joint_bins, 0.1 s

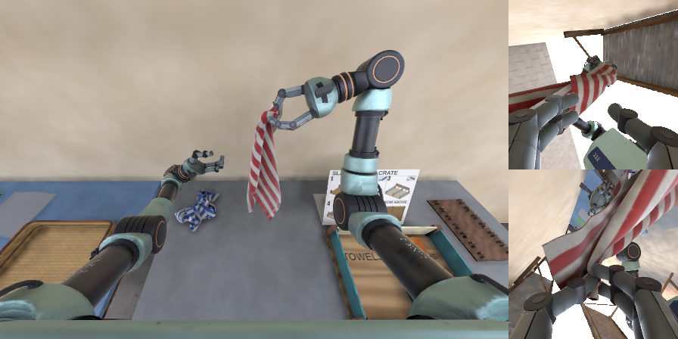R joints 51 4 99 86 -111 -167, 506 -45 629, -8 92 -39, -69 -33 -65, 0, tips 0 -3 141, 12 6 144, -12 7 145. L joints 40 9 34 128 -111 70, 564 138 434, -12 -82 55, -18 57 80, 34, tips 0 26 146, 12 -25 147, -12 -25 147. Torso joints 872. Base. Head 0 48. Camera 132 0 852, 67 0 -74, 0 -100 0

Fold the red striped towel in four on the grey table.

128 127 130 127 127 128 0 128 128 128 128 128 128 128 128 128 129 127 125 130 126 131 70 128 128 128 128 128 128 128 128 128 128 128 128 128 128 128
